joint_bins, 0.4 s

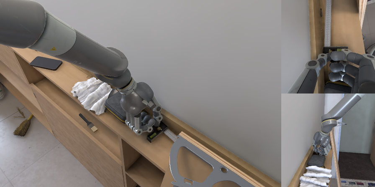R joints -95 42 3 96 -63 40 -136, 88 670 41, 38 34 -86, 0 -93 -37, 0, tips 0 2 178, 30 14 132, 0 15 132, -30 14 132. Torso joints 851. Camera 433 315 683, -54 45 -71, 64 77 0

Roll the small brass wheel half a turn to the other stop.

184 121 170 136 172 94 97 0 128 127 127 128 128 128 128 128 128 128 128 128 128
